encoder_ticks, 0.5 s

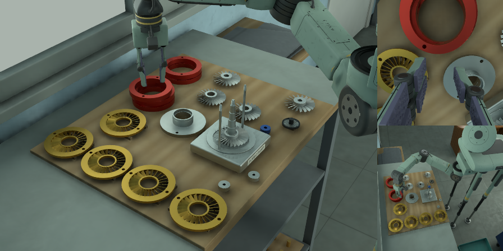R joints 39 105 -81 87 -75 100 -84, 766 64 126, -1 0 -100, -71 -71 1, 36. Torso joints 618. Base. Camera 23 911 780, 48 -65 -59, -81 -59 -1
2486,3239,1127,3037,1196,3185,1093,36,618,0,0,2048

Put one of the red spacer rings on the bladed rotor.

2376,3205,1067,2812,1132,3161,967,36,618,0,0,2048
